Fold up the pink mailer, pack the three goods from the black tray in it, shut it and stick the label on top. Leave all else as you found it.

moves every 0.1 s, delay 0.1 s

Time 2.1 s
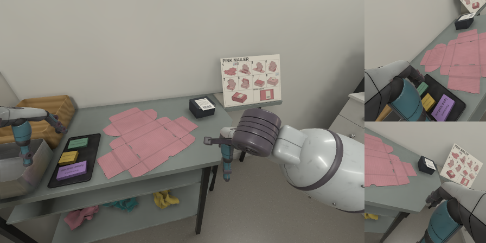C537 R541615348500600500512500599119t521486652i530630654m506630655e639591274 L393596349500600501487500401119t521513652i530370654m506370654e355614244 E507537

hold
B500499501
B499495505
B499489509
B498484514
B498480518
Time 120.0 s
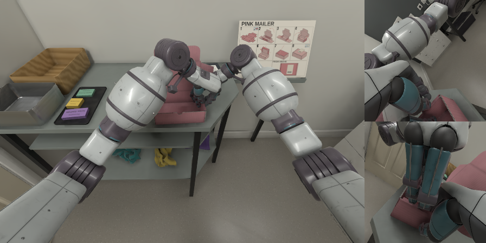C546 R526623399487599502401486502006t521542652i530567653m506570653e599606303 L528607385504594534400504501000t521451653i530435655m506436654e430614306 E500546

Rm500498499 L502508501t500497499i500503499m500501500
Rt501505499 L500508501
Rt501505499i500497499 L500507501
L500505501i500505499m500502500
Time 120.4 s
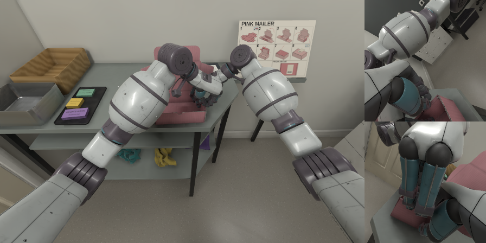C546 R526624399486599502401486502006t521542653i530567654m506570653e599606303 L529610386503594534400504500000t521450653i530436655m506437654e430615305 E500546

L500504501t501495499i500507499
Rt501504499
hold
Lm500501499
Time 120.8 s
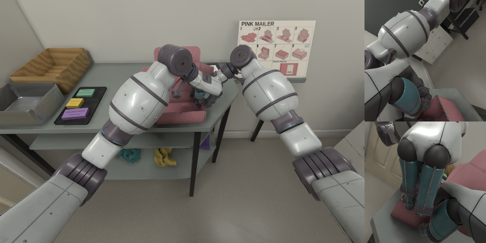C546 R526624399486599503401486502006t521542653i530567654m506570653e599606303 L529610385503594535400504500000t520450653i530438655m506438654e430615305 E500546

L499508502t501496498i499504498
L498512502i500503498
L498516502
L498519502
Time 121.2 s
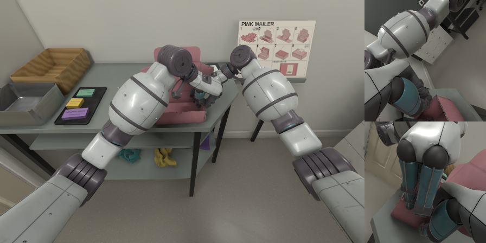C546 R526624399486599503401486502007t521542653i530567654m506570653e599606304 L529611386503594535400504500000t519451652i530439654m506439654e429616305 E500546

L498522503
L498525503
Lt503494500i499503499
hold
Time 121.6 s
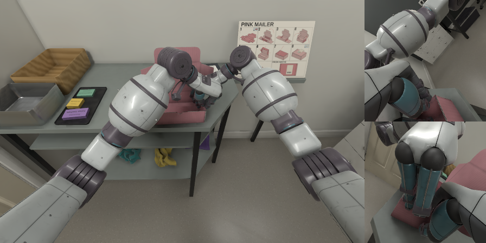C546 R525624399487599503401486502007t521542652i530567654m506570653e599606304 L529611386504593536400504499000t518451652i530439654m506439654e429616305 E500546

hold
L498524504498500500500
Rm500498499 L499522504t504496499i500504499
R500502503499499496500t501502500i500499500m500499500 L499505504t502499500i500502500m500501500
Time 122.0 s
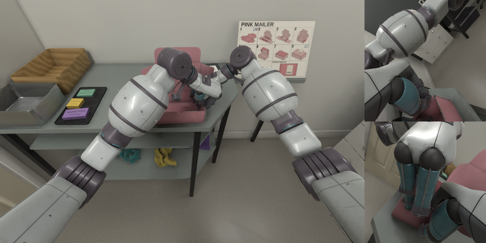C546 R526624399487599503401486502007t521542653i530567654m506570653e599606304 L528612386503593536400504499000t517450653i530437655m506438654e429616305 E500546

R499501503499498491500t500499500i500501500m500501500 L497486502t500501500i500501500m500501500
R498500502500498488500 L485480495i500501500m500499500
R497498500500498488500i500501500m500502500 L471482487t500503500i500494501m500495500e481500494
R497497499500498491500t500499500i500501500 L462488487497499501500t502507500i500491500m500491500
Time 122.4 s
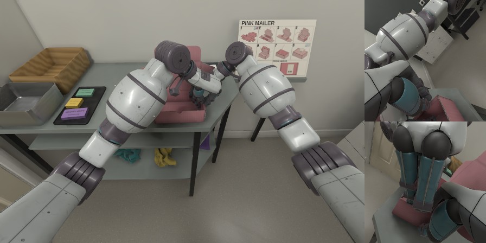C546 R525624398500600502400500500009t521541653i530569654m506571653e597601307 L524606383503594534400504499000t518451653i530437655m506437654e424614303 E500546

R498498499500499494500t500497500i500503500m500503500 L460489495494498502500t503510500i500494499m500489500
Rt500493500i500508500m500507501 L460492503491498503500t503511500i500490499m500489500
R501499501t500490500i500514500m500511501 L461494508490498503500t502512500i500486499m500489500
R501485500500499501500t500489500i500515500m500513501 L464495510491497503500t501512500i500485500m500489500
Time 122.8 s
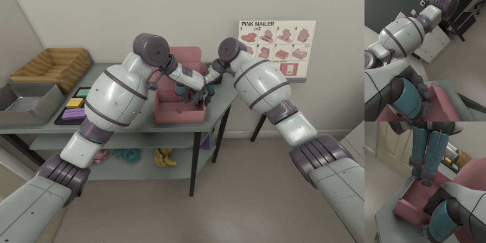C546 R525623399507600502400507499019t521536653i530575654m506576654e596599309 L507602381500597526400501496016t521462653i530428654m506424654e416611304 E500546

R501467499500500502500 L468497509492497503500t500512500i500486500m500489500
R507462496499503504500t500497500m500505500 L473499509493498503500t500511500i500488500m500489500
R514468492497506505500i500502500m500502500 L477501509494498502500t500511500i500489500m500489500
R517480492494510505500 L479504510494498502500t500511500i500489500m500489500
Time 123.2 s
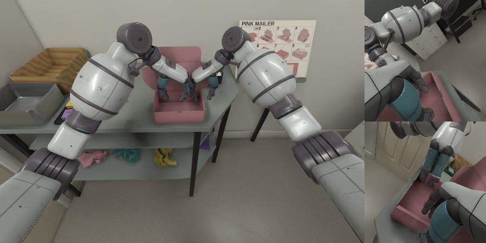C546 R527611398503600501400503501040t521527653i530587654m506587654e600596309 L494601385496599515400497493046t521476653i530410654m506410654e412606306 E500546

R516490493492514505500 L480505511494498502500t500511500i500489500m500489500
R516496494491516506500 L480508511494498503500
R517497495491516506500e516507488 L481510511495499502500t500503500
R517495495491515506500e516505488 L484513511496499502500t500499500
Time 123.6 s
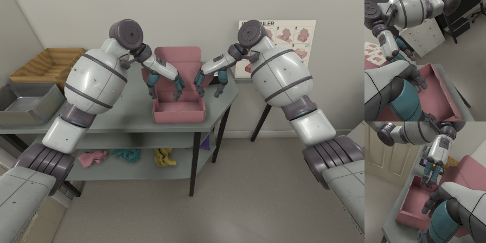C546 R534606394494599490403496522040t521527653i530588654m506588654e606599305 L484604389492600506401493491069t521488653i530398654m506398654e410603307 E500546

R517495495491516506500 L485515510
R517496496491516506500 L488518509
R518496497492515506500 L490521508
R518496498492515506500 L493522508
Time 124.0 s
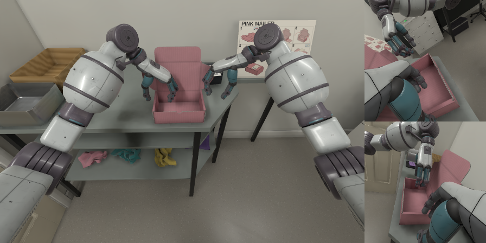C546 R541603392481596480411492545040t521527653i530588654m506588654e612602299 L478611393491600503401491490069t521487653i530397654m506397654e408604306 E500546

R518495499491516505500 L495522507
R518495499491516505500 L498521505
R518495501492516506500 L499520503
R518495502492516506500 L499518501
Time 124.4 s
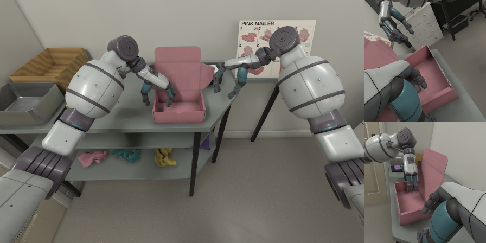C546 R548601391468591474425492566040t521527653i530588654m506588654e617604293 L477620396491600503401491490069t521487653i530397654m506397654e409606305 E500546

R517495504491516506500 L499516500
R516494506492516506500 L500516500
R515495508492515505500 L500515501
R513495511492515505500 L499513500
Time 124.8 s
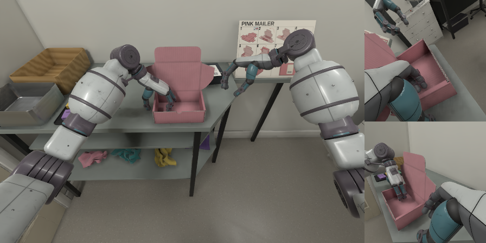C546 R555598393453584472444496583040t521527653i530588654m506588654e620605290 L477626397492600503401492490068t521487653i530399654m506397654e409608303 E500546

R510496514491516506500 Li500498501
R506497516491516506500 L499512501
R502498518492516505500
R499498517492516505500 Li500497501
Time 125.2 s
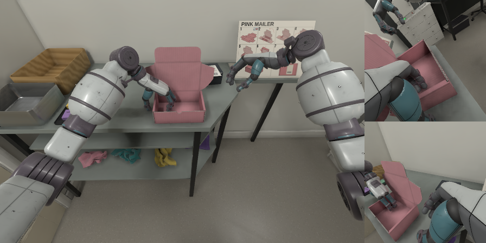C546 R558595399439575475465503594040t521527653i530588654m506588654e620606290 L477626397494600503401494490068t521487653i530399654m506397654e408609303 E500546

R496498517492516506500 Li500496501
R494500516492516506500
R492501515491516505500 Li500495501
R490501514491516505500
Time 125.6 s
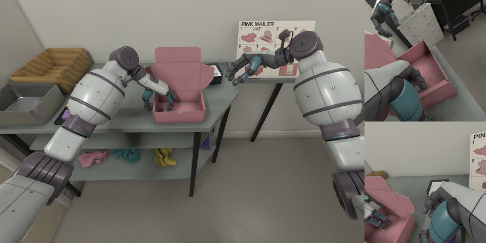C546 R556594406428567482488514598040t521527653i530588654m506588654e617608291 L477626397494600503401495490068t521487653i530399654m506397654e409609303 E500546

R489501514492516506500
R489502513492516506500 Li500494501
R488502512492516505500
R482502514492516505500
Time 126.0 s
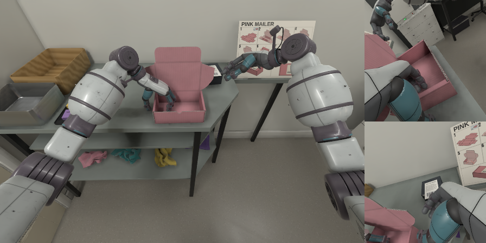C546 R551593411419558492509526596040t521527653i530588654m506588654e614610291 L477626397494600503401495490068t521487653i530399655m506397654e409609303 E500546

R479502516492515505500
R485501512495509503500 Li500493500
R494501506498503501500
hold
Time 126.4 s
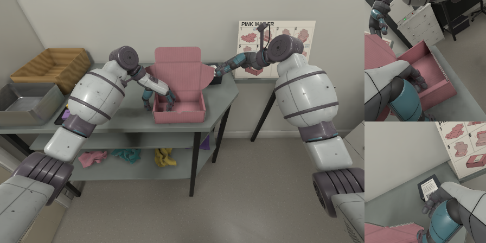C546 R544593416415553501524536590040t521527653i530588654m506588654e609611294 L477626397494600503401495490068t521487653i530398655m506397654e409609303 E500546

hold
R491503490500502500500 Li500493501
R482503478501503500500
R484504474505503500500 Li499492501
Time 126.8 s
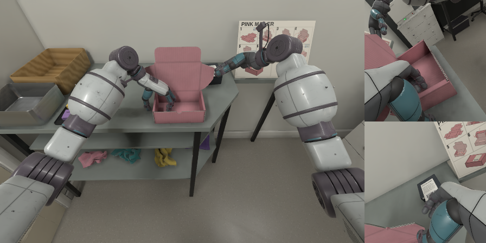C546 R541593413415553503525536590040t521527653i530588654m506588654e609615290 L476626397494600503401495491068t521487653i530399655m506397654e408609303 E500546

R492505476509503500500
R495507477510503501500
R492507477509503501500 Li500492500
R485507478507503500500
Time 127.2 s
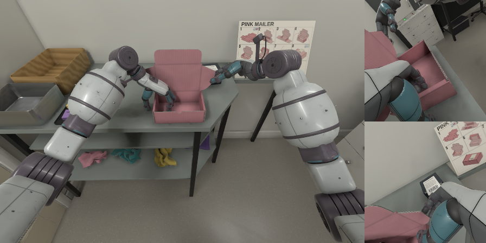C546 R538594402416552515530524592041t521527653i530588654m506590654e611624278 L476626397494600503401495491068t521487653i530399655m506397654e408609303 E500546

R477507481507503500500m500498500
R470508487511503501500 Li500490500
R468508494514502500500i499499500
R472508498515505500500
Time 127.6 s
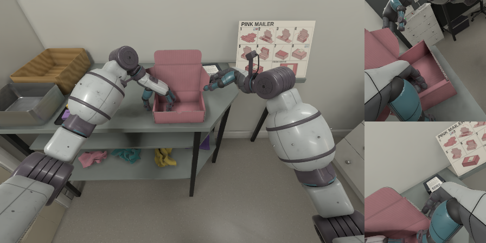C546 R528596395417549527536510593041t521527653i530589654m506588654e605634269 L476626397494600503401495491068t521487653i530398655m506397654e408609304 E500546

R476508501516508500500
R476508503516510500500i500498500 Li500490500
R476507507515512500500i501497500
R476506512512514501500e439524484
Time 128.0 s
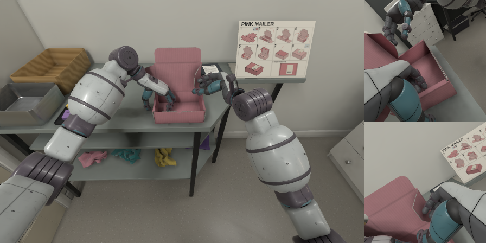C546 R519598396422541548547488587041t521527653i529589654m506588654e588645260 L476626397494600503401494491068t521487653i530398655m506397654e408609304 E500546

R476506516509515501500e439517491
R477505520506517501500e443510499
R480504523503517500500e450503508
R485502520498512500500i500501501e469497515
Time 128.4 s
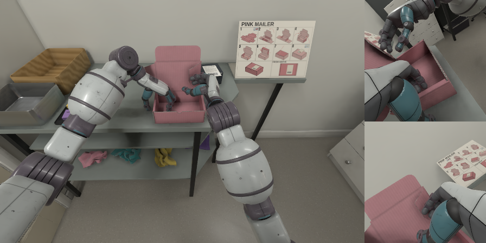C546 R510599403435533569566479572039t521527653i530586654m506588654e565650259 L476626397494600503401494491068t521487653i530398655m506397654e408609304 E500546

R492501515494507500500i500502501e488493519
R497501511493503499500e497492518
R499501509494501499500i500502500e499493514
R499501506496500500500i500503500
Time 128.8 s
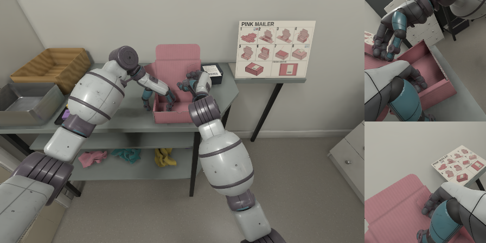C546 R507598408442538572572483567039t521527653i530586655m506588654e562647266 L476626397494600503401494491069t521487653i530397655m506397654e408609303 E500546

hold
R500503502i500503500
R501503500501499500500i500503500
R504505491506495500500i500503500
